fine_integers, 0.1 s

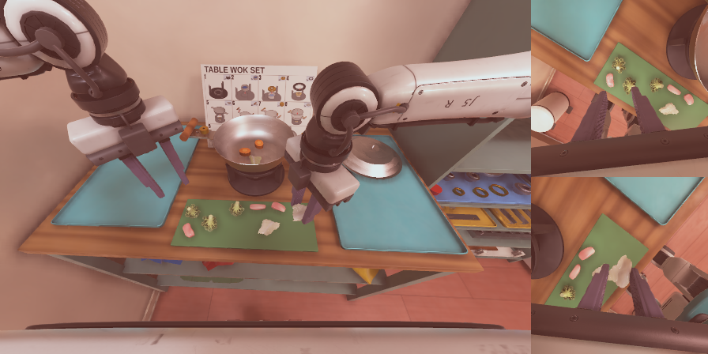R 348 -83 138, 2 1 -100, -90 -43 -2, 36. L 377 201 195, 2 0 -100, 63 -78 1, 42. Base. Head 0 50. Camera 147 0 494, 64 0 -77, 0 -100 0
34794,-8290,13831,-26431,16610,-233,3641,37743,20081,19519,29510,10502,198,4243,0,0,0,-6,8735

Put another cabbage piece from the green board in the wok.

37372,-7600,19331,-25924,17093,-396,0,35364,21572,14519,29716,10339,-7,4243,-2,1,2,-3,8733
